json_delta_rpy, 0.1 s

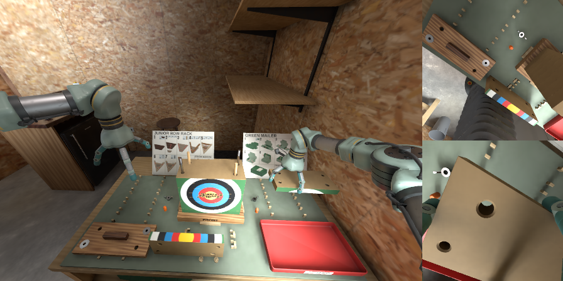R 620 -347 183, -1 1 -100, 0 -100 -1, 130, tips 0 -73 148, 65 34 148, -64 34 148. L 501 323 373, 0 1 -100, 93 -36 -1, 142, tips 0 101 134, 87 -51 134, -87 -51 134. Base. Camera 118 3 714, 85 3 -53, 4 -100 0

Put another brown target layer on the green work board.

{"right": {"position": {"x": -0.5, "y": -0.2, "z": -19.4}, "grip": 0.81}, "left": {"position": {"x": 8.0, "y": -22.3, "z": 3.0}, "rotation": {"roll": -0.4, "pitch": 0.2, "yaw": -4.1}}}
